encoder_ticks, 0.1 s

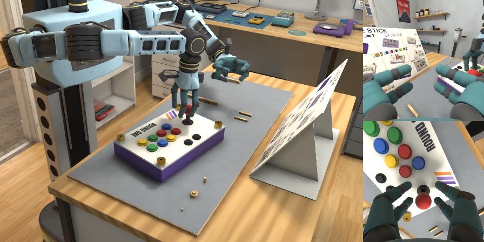R joints 107 -2 -104 68 -68 88 99, 470 56 119, -5 -7 -100, -85 53 0, 44, tips 18 -30 131, 19 30 131, -19 30 131, -19 -30 131. L joints 100 93 -118 118 -147 -17 -44, 529 269 178, 78 -63 -7, -63 -78 0, 39, tips 18 28 112, 19 -28 112, -19 -27 112, -19 27 112. Torso joints 653. Base. Camera 1082 -743 679, -52 68 -52, 78 63 3
3263,2023,866,2817,1274,3051,3171,44,18,-30,131,19,30,131,-19,30,131,-19,-30,131,3191,3109,702,3396,371,1859,1550,39,18,28,112,19,-28,112,-19,-27,112,-19,27,112,653,0,0,2048

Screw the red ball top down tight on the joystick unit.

3259,2027,874,2823,1232,3051,2785,44,18,-30,131,19,30,131,-19,29,131,-19,-30,131,3191,3109,702,3396,372,1859,1549,39,18,28,112,19,-28,112,-19,-28,112,-19,27,112,653,0,0,2048
